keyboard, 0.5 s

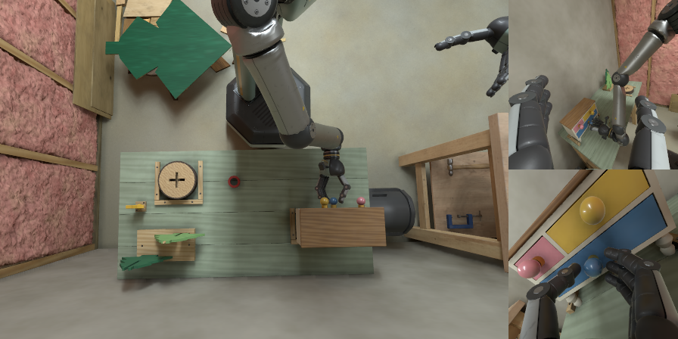R 297 1102 6, 2 0 -100, -82 57 -2, 38, tips 0 -28 145, 23 25 146, 0 27 147, -23 25 146. L 483 632 303, -80 7 -60, -55 32 77, 126, tips 0 76 145, 23 -74 147, 0 -74 147, -23 -74 147. Base. Camera 1190, 0 99 10, 100 0 0

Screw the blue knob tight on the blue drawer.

R> f1 k1 j62 x15 thumb 0 7 0 index 0 -4 0 middle 0 -7 0 ring 0 -4 0
